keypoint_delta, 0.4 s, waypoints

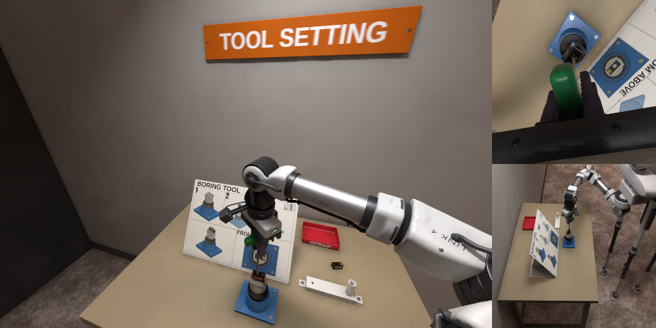R 34 409 361, 0 100 0, -52 0 86, 17. Base. Camera 640, 0 41 91, 100 0 0

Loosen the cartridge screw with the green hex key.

R500499498473500514526500487 B500500500
